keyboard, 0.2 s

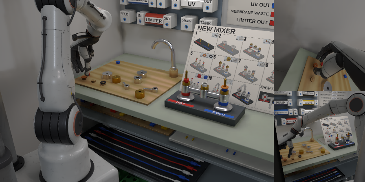R -273 530 1351, -2 100 2, -66 -2 75, 38, tips 21 37 177, 34 96 178, 9 96 178, -14 57 93, -31 56 84. Base. Camera 587, -2 43 90, 100 4 0

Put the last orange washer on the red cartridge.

> d1
